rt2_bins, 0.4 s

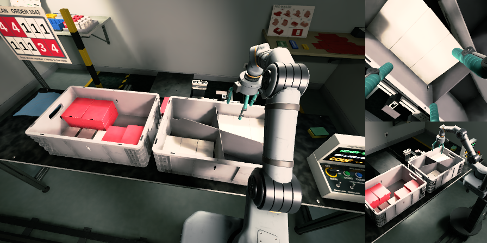R 677 0 272, 7 1 -100, -100 0 -7, 120. Base. Head 10 49. Camera 16 181 871, 65 12 -75, 17 -98 0

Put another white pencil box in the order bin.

0 128 128 128 128 128 128 16 129 95 128 128 128
